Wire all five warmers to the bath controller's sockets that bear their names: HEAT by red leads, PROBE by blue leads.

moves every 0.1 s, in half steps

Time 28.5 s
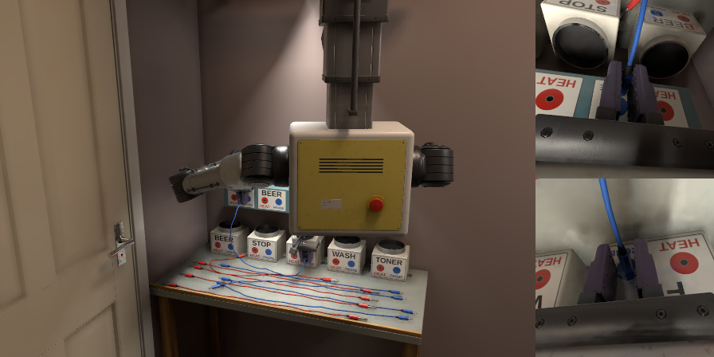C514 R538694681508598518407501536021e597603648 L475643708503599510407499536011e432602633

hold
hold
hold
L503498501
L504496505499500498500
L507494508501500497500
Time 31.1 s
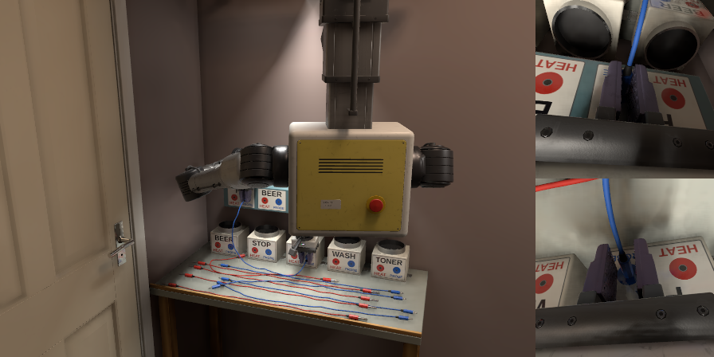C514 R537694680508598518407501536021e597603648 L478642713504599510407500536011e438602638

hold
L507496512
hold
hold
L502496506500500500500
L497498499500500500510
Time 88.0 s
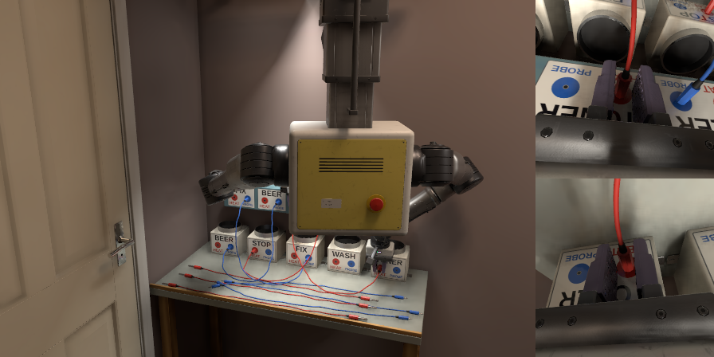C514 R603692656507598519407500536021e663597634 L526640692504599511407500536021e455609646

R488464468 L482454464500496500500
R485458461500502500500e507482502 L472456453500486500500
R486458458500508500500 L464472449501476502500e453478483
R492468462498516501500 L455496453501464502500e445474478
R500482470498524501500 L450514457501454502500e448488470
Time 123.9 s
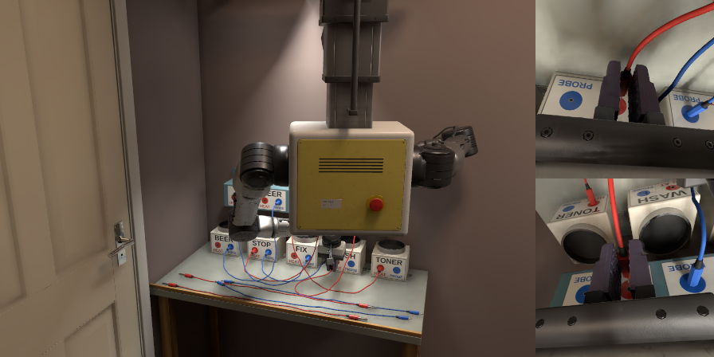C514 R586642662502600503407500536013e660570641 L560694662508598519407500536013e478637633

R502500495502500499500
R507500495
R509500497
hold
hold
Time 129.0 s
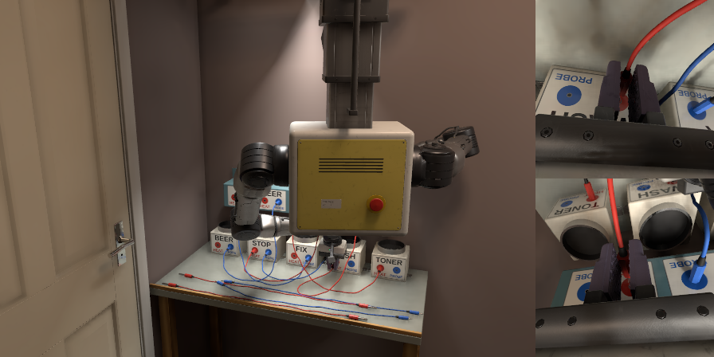C514 R587642663502600508407499536013e661571640 L562694666508598519407500536013e480637634

R504500511 L504500511
R504500511 L504500511
R505500513 L506500515
R506500515 L507498519
R506500515502500499500 L508496521
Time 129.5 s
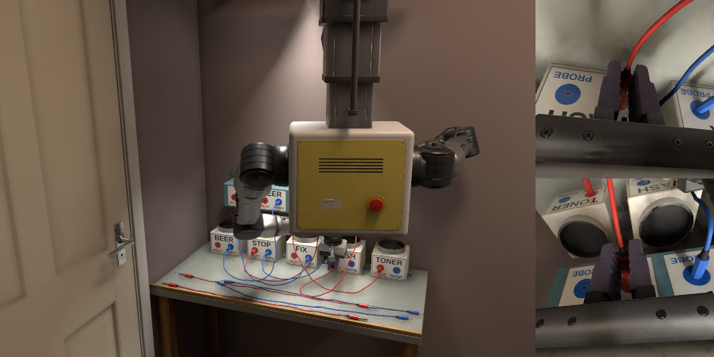C514 R588642665502600507407499536013e662571640 L562694667507598518407500536013e482636635

R506500517 L508496522504500499500
R507498519 L508494522
R508498521502500499500 L509494524
R508496522 L510494528506500498500
R509496524504500499500 L509492531
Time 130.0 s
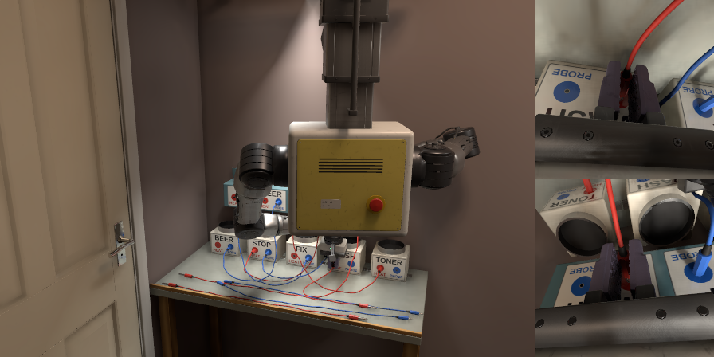C514 R588642667502600507407500536013e662570640 L563694668507598518407500536013e483636636

R510496528 L511492536507502497500
R512496532506500498500 L513490540
R515496535507500497500 L514488544509500497500
R517494539 L515488546
R519494544509502497500 L516486549
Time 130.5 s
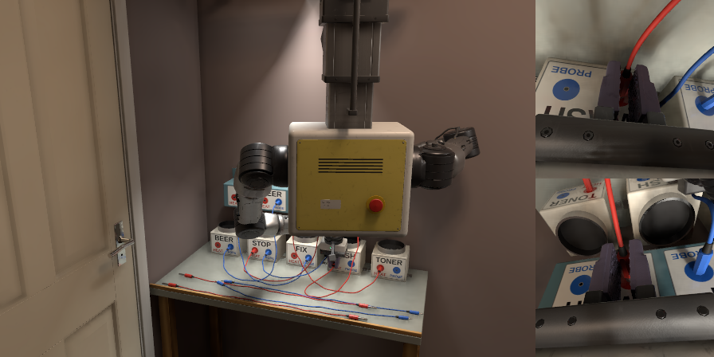C514 R589642668503600507407500536014e662570640 L563694670507598519407500536013e484635636

R517494539 L514486544509500497500
R513492529507502497500 L511486536
R514492531 L512486538
L512486538509500497500
hold
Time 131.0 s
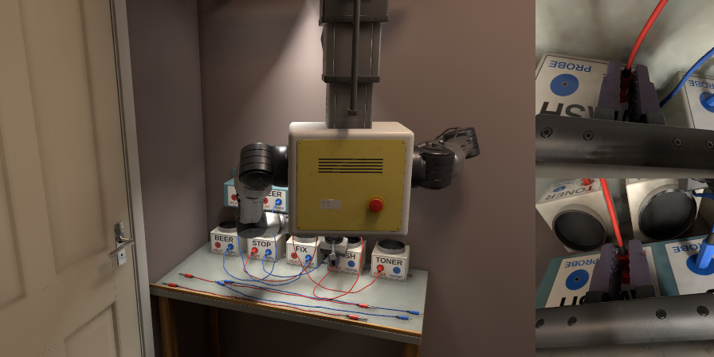C514 R590642670503600508407500536013e662570640 L564694672507598519407500536013e485635637

R514492531
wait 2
R506496515504500499500 L505492519506500498500
R501500502502500499510 L501498504502500499510
R499500498502500499508 L500500500500500500508
L500500500
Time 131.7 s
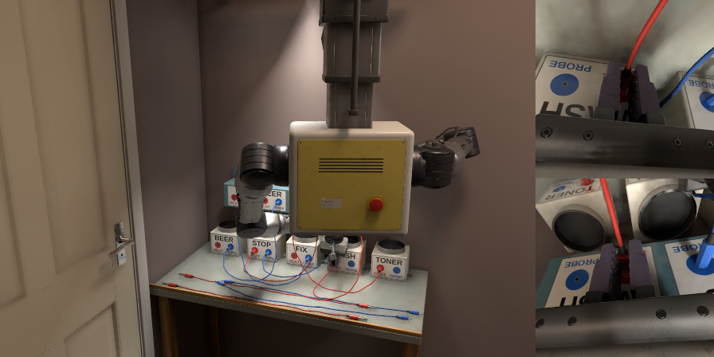C514 R590642670503600508407500536013e662571640 L564694672507598519407500536013e484636636

hold
R500500500500500500500
hold
R499500498
R498494494 L498494494
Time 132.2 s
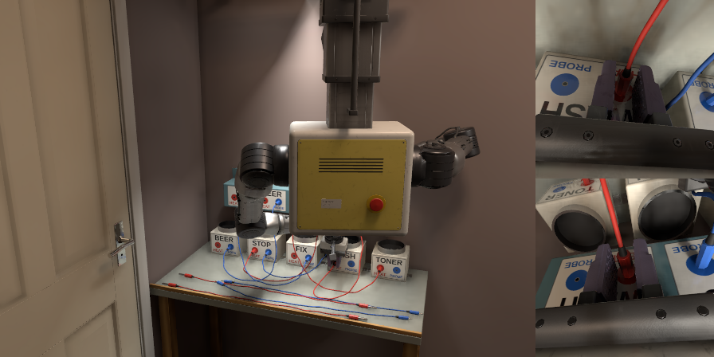C514 R589642669503600508407500536021e662571640 L564694671507598520407500536021e484636636

R496486489 L494484485
R489470476 L486470467e473494502
R485462461 L479460448e461494498
R482458445500502500500e498470501 L472452425e453498490
R482462434500506500500e496472501 L466452408e448504481
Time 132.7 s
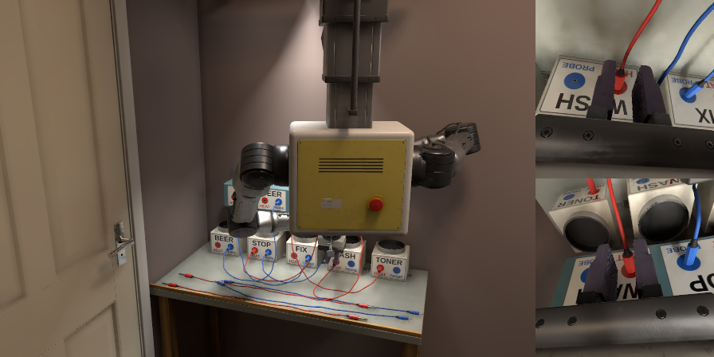C514 R587634661503600508407500536021e662566640 L560686661508598520407500536021e476635635

R491482431499516498500 L462450397e449506478
R503508435501526497500 L457450396
R519532442501536497500 L454454406498494501500
R529548446501544497500 L447460422498486501500
R534556449500548496500 L434470450498474501500
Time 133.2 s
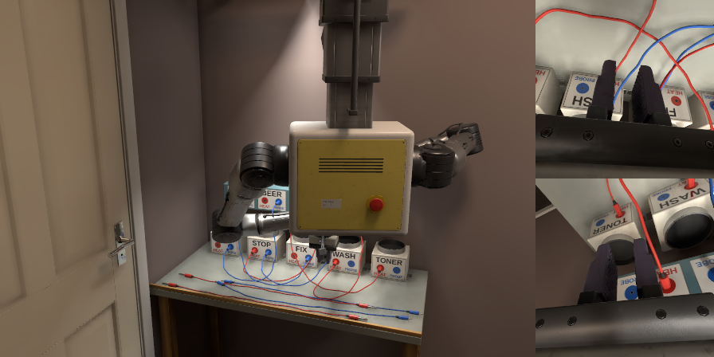C514 R589637645507599508419501559021e664569638 L548673636507598520405500532021e463637628

R534560449500548496500 L422480474497462499500
R532560449500548496500 L411486497497452499500e427488463
R534558449500548496500 L407490507497448499500e424482462
R535558451503548497500 L407492513497444499500e425478460
R534558449503548497500 L407494513496444500500
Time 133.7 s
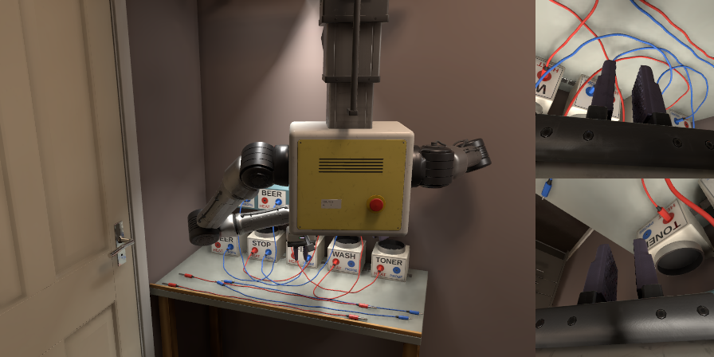C514 R598653632513599505452502588021e669582634 L525669635500598519400502490021e445634618

R534558449500548496500 L407498513496444500500
R534558449500546496500 L405504514497446499500
R534558449500546496500e522546466 L406516512497446499500
R534558447502548495500e523546464 L406528512497444499500
R534558449503548497500e523546457 L407540513497444499500
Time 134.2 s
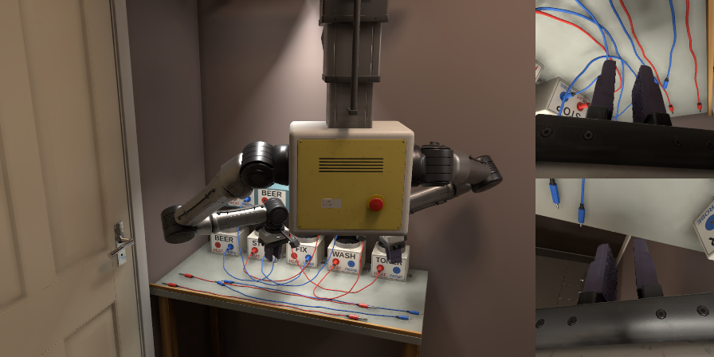C514 R607668618518598499493502600021e675595625 L501672638493599514418502443021e427626605

R534558449501548497500 L407546513497446499500
R533558451501546497500 L406550512497446499500
R531558457500542496500 L408548511497446499500
R526558467501534497500 L414544511497448499500e471470473
R520554480501524497500 L425540511497454499500
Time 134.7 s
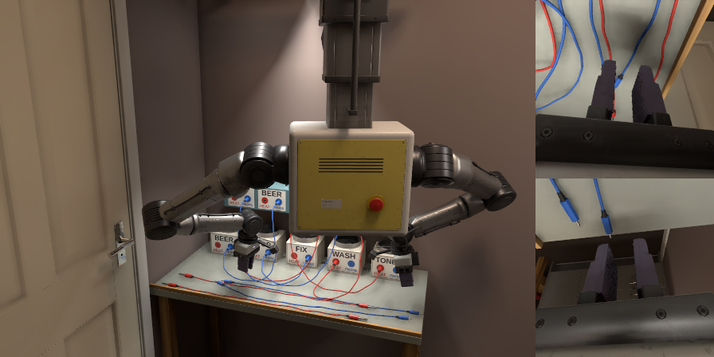C514 R615684606519598493532501595021e681606613 L477684641489599506454501411021e416618594

R514542493501514497500 L443530508497466499500
R506528500500506500500 L463518505500478500500
R501514504 L484508502500490500500
hold
L500500500
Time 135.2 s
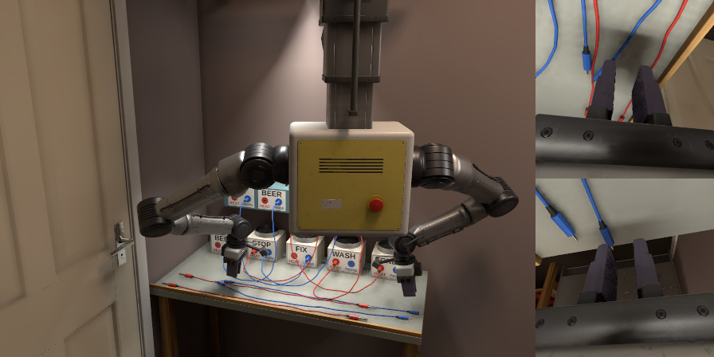C514 R617690606519598492538500593021e681609611 L468689642489599503471500404021e414615591

hold
R499500498 L499502503500500500496
R500508494 L497508510
R500516487 L495516521
R501528478e493514498 L492528535
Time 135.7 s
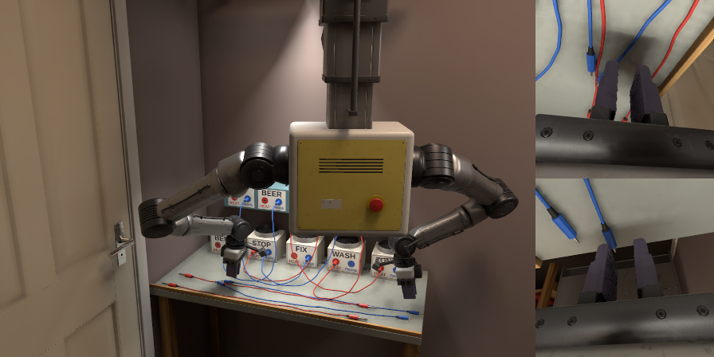C514 R616692605519598492538500593021e681610610 L467690644489599503471500404017e415617592

R500536472 L488538547501500502500
R499538475502500499500 L487542550
R501534478 L487540545
R500528487 L490536531
R500524496 L494532517
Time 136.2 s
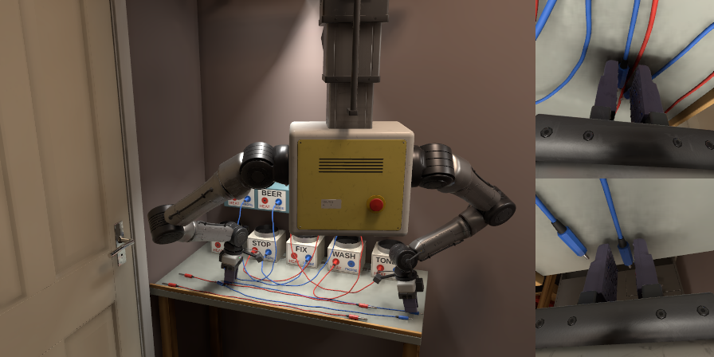C514 R616701599519598493538499593021e678615609 L464701656488599503471500404017e421623597

R500518500 L498524507
R500512500 L501514502
L500506500
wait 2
R501500502500500500479 L500504500500500500483
hold
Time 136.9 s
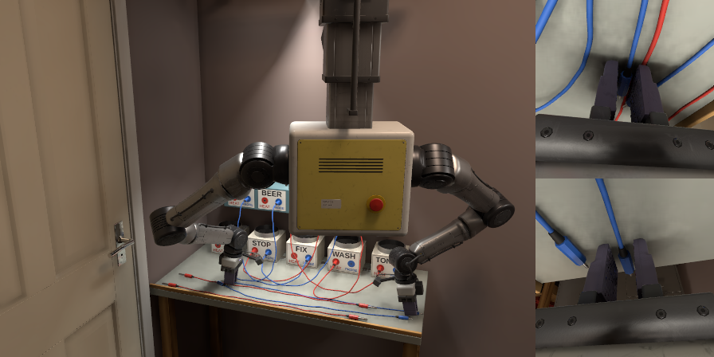C514 R616704599519598493538499593021e678617608 L464703657488599503471499404017e422625597

hold
hold
hold
L500504500
hold
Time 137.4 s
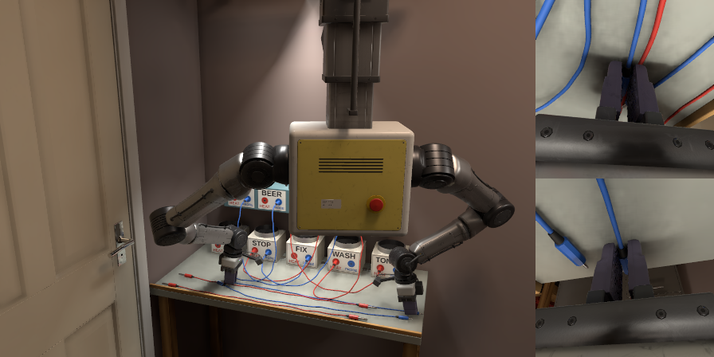C514 R616704599519598493538499593010e678617608 L464704656488599503471499404011e422625597

hold
L501504502503500501500
hold
hold
hold
R500492500 L500498500
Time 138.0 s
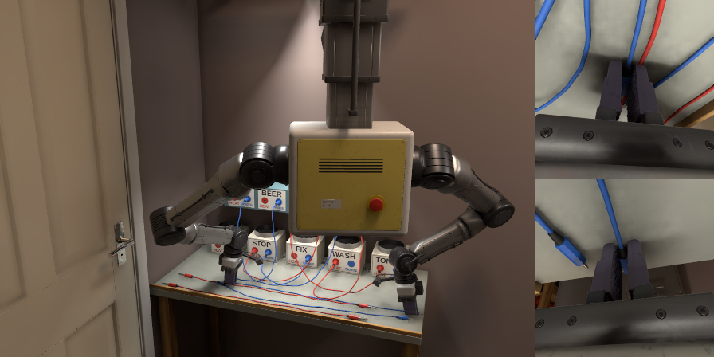C514 R616704599519598493538499593010e678617608 L464703656488599503471499404011e422625597

R496482500 L501488497
R489468500 L501470491
R480458497500496500500 L503452484500502500500
R473452491500488500500 L503434473500508500500
R470450488499478498500e483496528 L509422462500514500500
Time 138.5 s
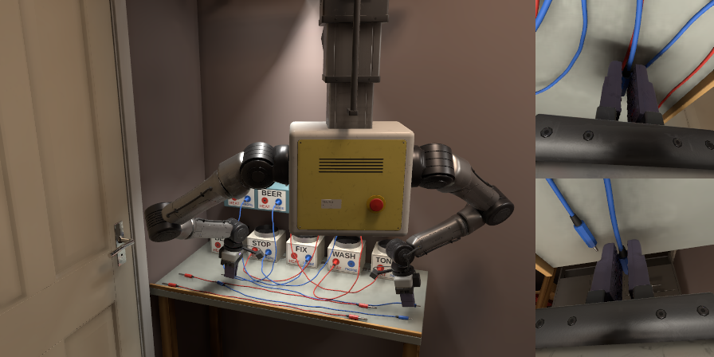C514 R613695598520598494534499594010e677615610 L465694653488599504469500405011e418620595

R474458493499466498500e477492536 L520414463500524500500
R482470503498456501500e477488536 L537410473498536501500
R492480518498450501500e483482534 L553412489497546499500
R500488530500446500500 L566414501499554498500
R503492535500444500500e497482516 L571414508500556500500e515496546
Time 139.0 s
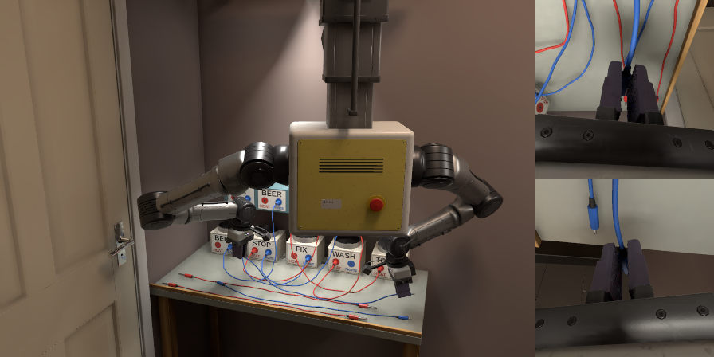C514 R609688599521598500500500600010e672611619 L473673647490599507443500418011e414612597

R503494537500446500500e500484506 L573416511500558500500
R503494537500446500500e503480507 L574420511500558500500
R502496540500446500500e506482504 L575422513500556500500
R503498544500446500500e507480506 L582430519500556500500
R504500550500448500500e508480504 L586440525500556500500
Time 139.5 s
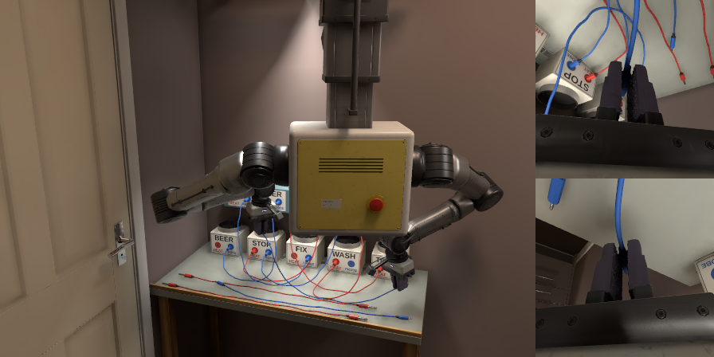C514 R609686609518598510452500588010e674607621 L493652650495599512410500457011e422613613

R504502556500450500500e509480501 L591452532500558500500
R505506558500450500500e511486496 L595458537500558500500e570488589
R505508560500450500500e511486496 L598462538500556500500e572474590
R505506560500452500500e506480504 L596464539500554500500e571460587
R507508559500458500500e503478507 L589472544499550498500e570466574
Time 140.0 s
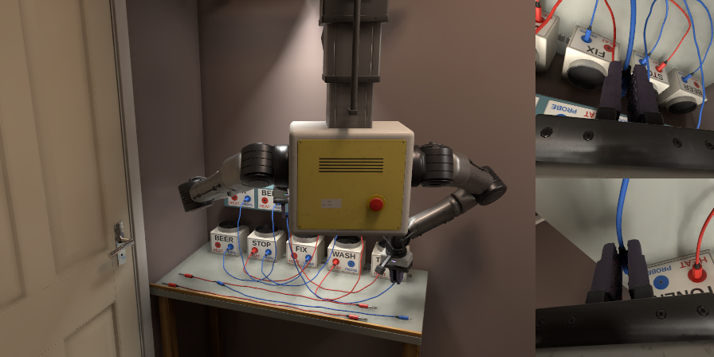C514 R610688624512598517418500558010e676602621 L517640659501599513400500508011e441610636

R507510559500464500500e506490500 L578482550499542498500e567478558
R510514556500474500500e505496496 L565498559499528498500
R513516553500486500500 L550510567500516500500
R515518552 L537520570
R515518546500498500500 L528522564
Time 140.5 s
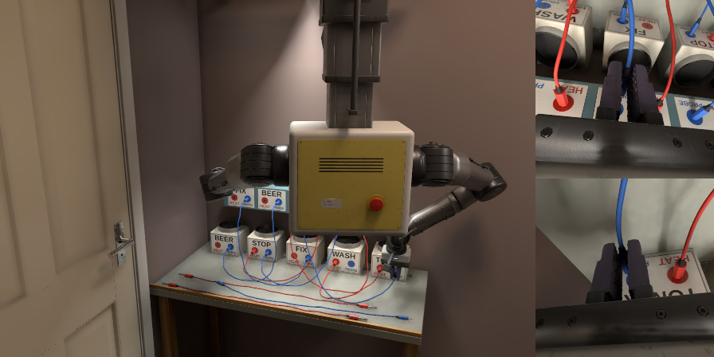C514 R614691640508598519407501537010e676599622 L536639675505599511407500536011e456607647

R512514532 L519518551
R508508521 L512512532
R502504510 L504508516
hold
hold
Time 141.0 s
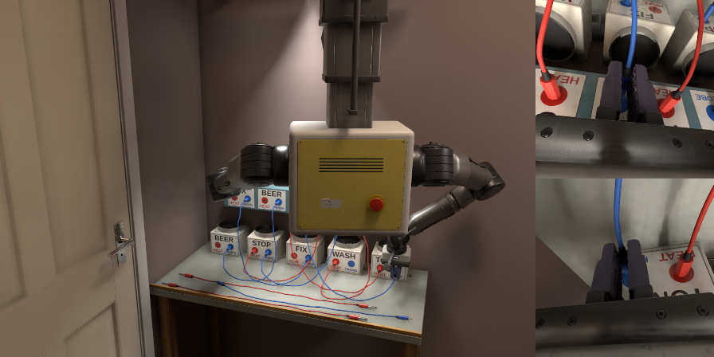C514 R615694646508598519407501536010e675599623 L539642683505599511407500536011e461607649

hold
hold
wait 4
R501500502 L501498502
R502500506 L501498504
R503500509501500502500 L505496507
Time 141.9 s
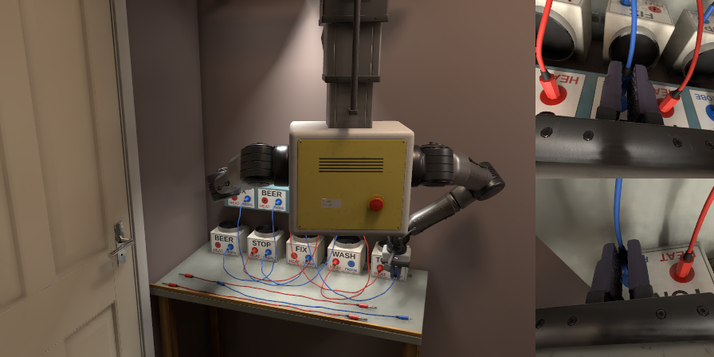C514 R616694646508598519407501536010e675599623 L539641683505599512407500536011e461607649

R502500510 L505498507500502500500
R503500509 L503498509
R503500509 L503500509
R504500511 L503498509
R505498513 L503498509502500499500
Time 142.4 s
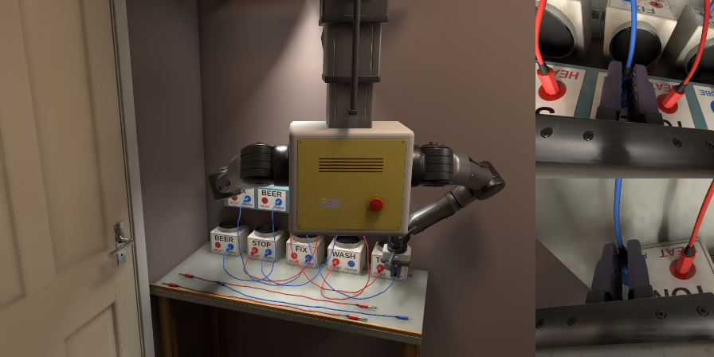C514 R616694648507598519407500536010e676598623 L540641685505599511407500536011e463607650

R505498513 L504498511
R506496517502500499500 L505496513
R509496518504500499500 L506496515
R509496518 L506496515504498499500
R510496522 L506494517
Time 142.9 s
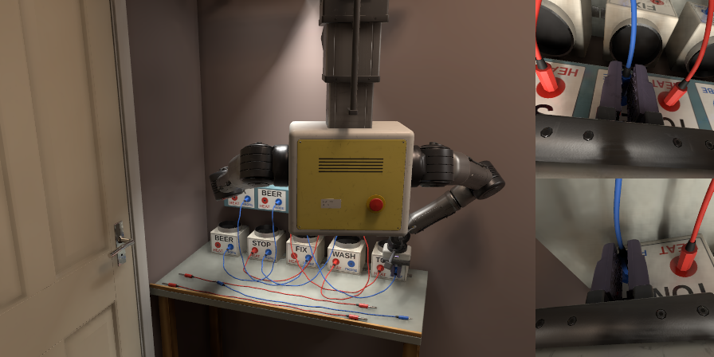C514 R617694649507598519407500536010e676598623 L540641687505599512407500536011e464606650

R509494524 L508494521
R510494528506502498500 L508494522
R514492531 L510492526506500498500
R513492529506500498500 L510492526
R514490533507500495500 L510490526507500497500
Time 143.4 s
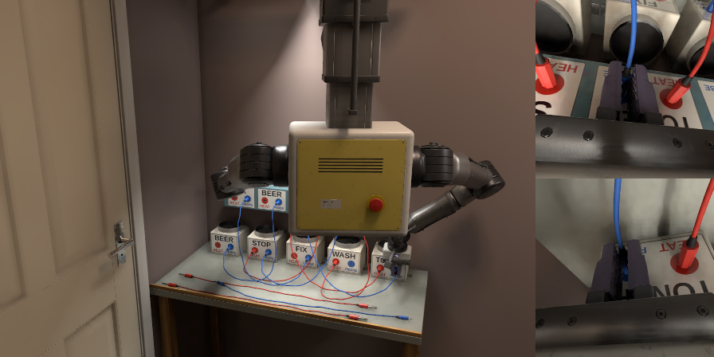C514 R617694651507598519407499536010e676597623 L541641688504599511407500536011e465606651

R516490537 L510490528
R517490541 L512490532
R517490541509500497500
L512488532509500495500
hold
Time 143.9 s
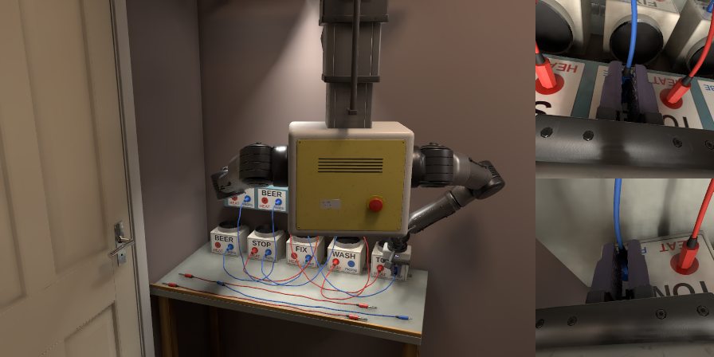C514 R617694651507598519407500536010e675597624 L541641688504599511407500536011e466606651

hold
R510494520504500499500 L506494515504500499500
R503498503502500499511 L501498502502500499510
R502500499e497502503 L500500500500500500500
Re497500503 L500500500
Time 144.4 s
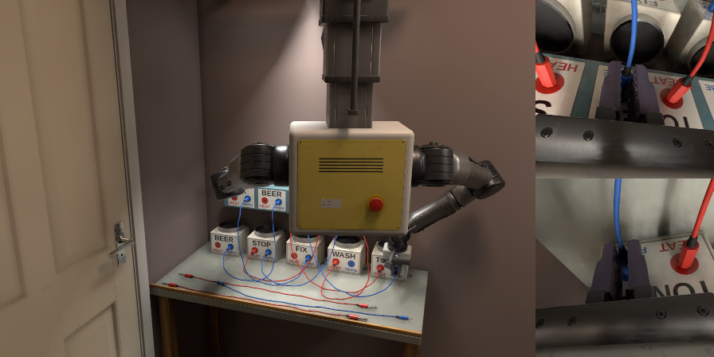C514 R617694651507598519407499536010e675598624 L541641688505599511407500536016e464607651

hold
R503500501500500500500
hold
R499498498 L499498498
R498492494 L498492494
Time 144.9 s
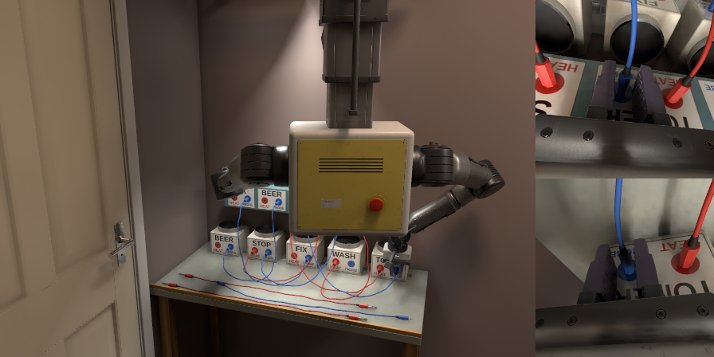C514 R617694651507598520407500536021e675598624 L541641688505599511407500536021e464607650

R495484487 L494482485
R490468474 L486466467
R482454458 L477454449500498500500
R475444443500504500500 L462456437500494500500
R469442435500508500500 L441468434500486500500
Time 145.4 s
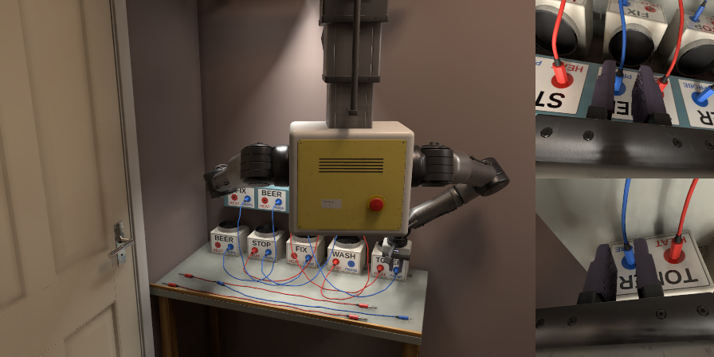C514 R614684642507598520407500536021e678595621 L536632678505599512406501534021e457605648

R463450435500518500500 L415492444498474501500e418494458
R460462438499530498500 L397514459498464501500
R454476445500542500500e467532521 L383532471498456501500
R451488448498548501500 L378542477500452500500
R450492451498550501500 L378544482500450500500
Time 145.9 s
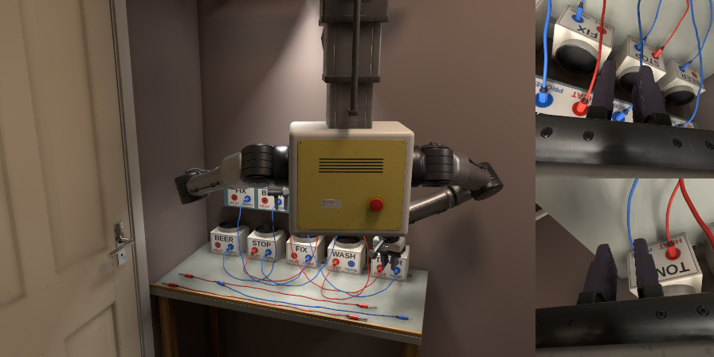C514 R603675627513598517421499562021e673601624 L509636668501599513400501502021e434605633

R450492451500552500500 L376544482500452500500
R450494452500552500500 L378546482498452501500
R452496456500552500500 L380552481498452501500
R458502467500552500500 L387560483500454500500
R461510476500552500500 L391568483500458500500e451468426
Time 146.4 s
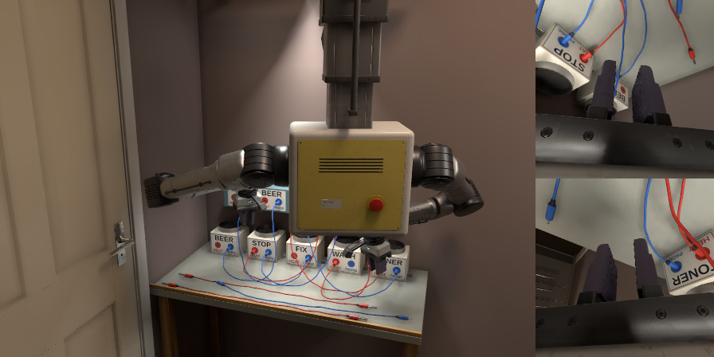C514 R590674615519598509458500591021e661616626 L478649663496599511409501459021e414600609

R466518489500552500500 L396576485500458500500
R468522499500552500500 L396580485501458502500
R470524505500552500500 L398582485501460502500
R469526503500552500500 L400580484500460500500
R472528504500552500500 L398582485500460500500
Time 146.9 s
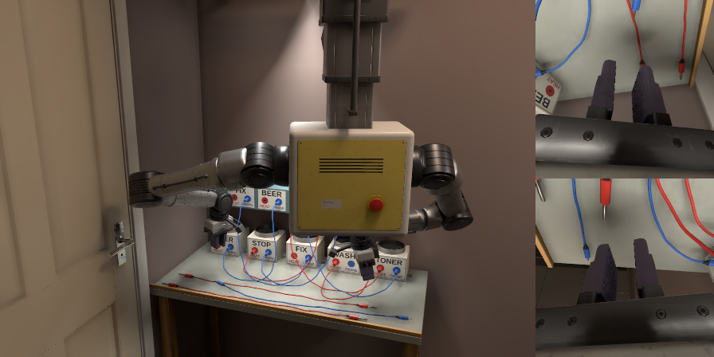C514 R583679614521598500500500600021e653627623 L453668660492599509427500431021e407595595

R474530505500548500500 L400580484500460500500
R479534508500538500500 L407574486500464500500
R486536507500528500500 L419566488500468500500
R493532509500516500500 L439550491500476500500
R498526507501506502500 L461532493501484502500
